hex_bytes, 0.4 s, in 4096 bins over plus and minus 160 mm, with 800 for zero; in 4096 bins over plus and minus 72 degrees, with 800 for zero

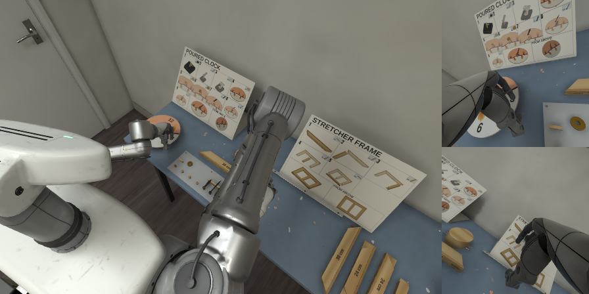R 144 812 367, 32 85 41, 50 -53 69, 41, tips 12 11 130, 16 90 132, 6 47 80, -11 44 72. L -236 937 673, 17 98 -7, -15 -4 -99, 19, tips 16 -26 123, 17 -76 124, 7 -47 80, -11 -44 71. Base. Camera 1004, 0 82 57, 100 1 0

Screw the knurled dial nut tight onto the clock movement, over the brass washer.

8008008008008008009A28008008008008008008008008008008008009C7A038F1841777668D12800800800800800800800800800800800800800800800
